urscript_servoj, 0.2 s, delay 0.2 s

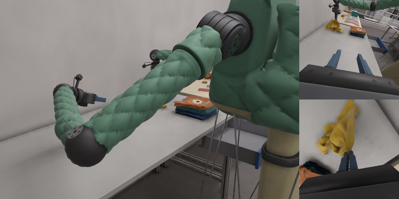R joints 58 45 -60 70 67 -88 -36, 916 -470 943, 0 0 -100, 82 -57 0, 4. L joints 23 57 -32 106 125 -62 -75, 680 262 1052, 1 -94 -34, -100 -1 0, 50. Torso joints 840. Base. Camera -353 1113 1473, 61 -73 -31, -77 -64 0
servoj([1.0109, 0.7836, -1.0402, 1.2174, 1.1633, -1.5324, -0.6328]) # right
rq_move(245) # right
servoj([0.4069, 0.9899, -0.5602, 1.8468, 2.1796, -1.0894, -1.3088]) # left
rq_move(139) # left
set_torso([0.840])
set_base([0.000, 0.000, 0.0000])

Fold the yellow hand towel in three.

servoj([1.0537, 0.7824, -1.0260, 1.2943, 1.1767, -1.6148, -0.6202]) # right
rq_move(246) # right
servoj([0.4075, 0.9893, -0.5604, 1.8455, 2.1793, -1.0901, -1.3091]) # left
